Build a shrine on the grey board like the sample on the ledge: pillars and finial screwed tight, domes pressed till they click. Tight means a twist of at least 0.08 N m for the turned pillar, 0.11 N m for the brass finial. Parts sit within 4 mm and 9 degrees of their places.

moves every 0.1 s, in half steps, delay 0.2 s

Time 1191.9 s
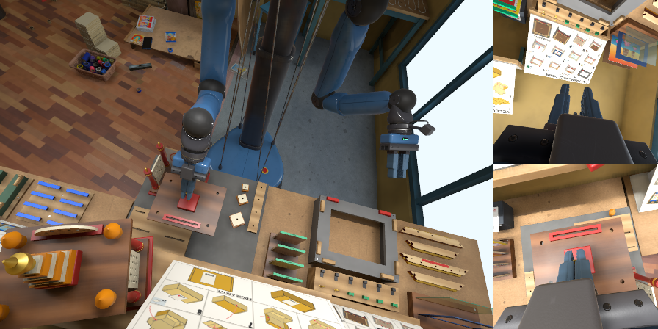C562 R480678318486583445403498522005e494674415 L641662333503550413600500503021e607687432

R455496598
R456504597498504501500
R462508588
R469510576499502498500
R476512557
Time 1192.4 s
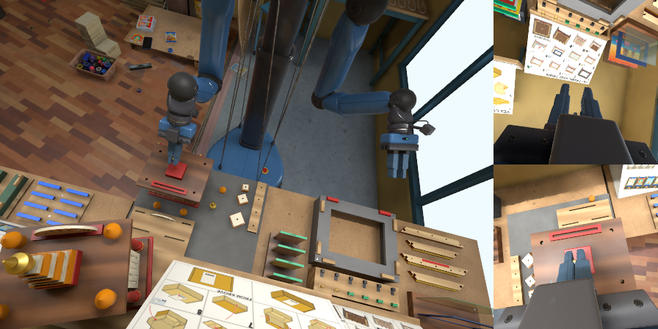C562 R469677342486582445403499524005e490682433 L641662333503550413600500503021e607687432

R484514537
R493514519
R497514507
hold
R501500502
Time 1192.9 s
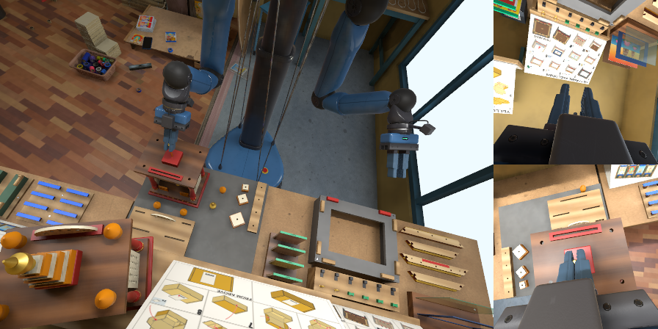C562 R463681356486582444403500525005e491685445 L641662333503550413600500504021e607687432

hold
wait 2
R499498503
R501502504
R501504504
R501506502
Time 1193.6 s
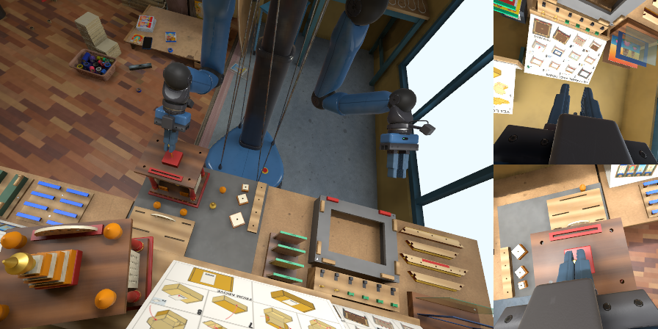C562 R463682356486582445403500525005e491686446 L641662333503550413600500504021e607687432

R501506502
R501506502
R500506500
R500508500
R501508502
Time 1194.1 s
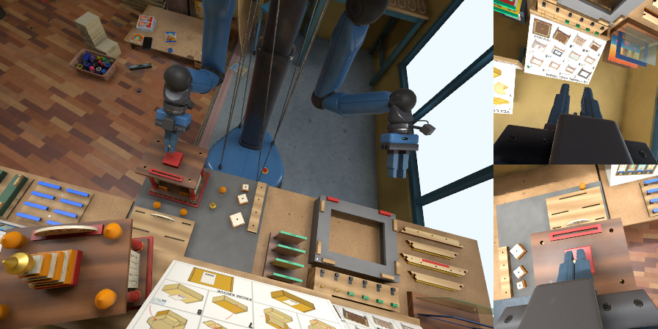C562 R463684356486582444403500525005e492686448 L641662333503550413600500504021e607687432

R501506502
R501506502
R501506502
R499506503
R500506500
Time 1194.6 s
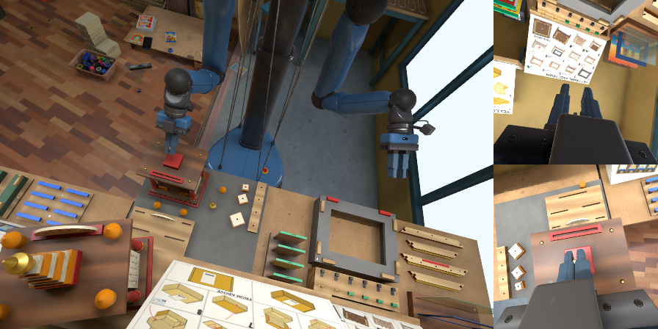C562 R463687356486582444403500525005e493686450 L641662333503550413600500504021e607687432

R500502500
L501500502
hold
hold
R500498500
hold
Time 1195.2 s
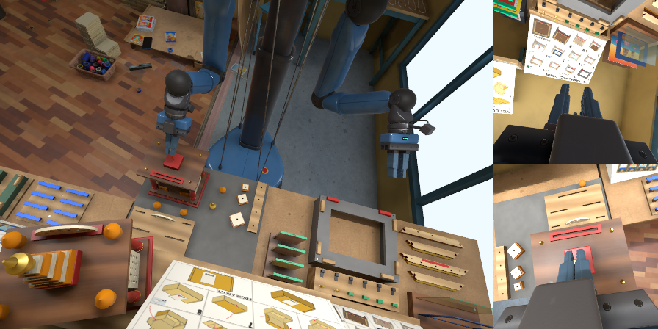C562 R463689356486582445403500525005e493686450 L641662333503550413600500504021e607687432

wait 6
R501498502500500500512
R501500502
hold
hold
hold
R501494504
R502488511
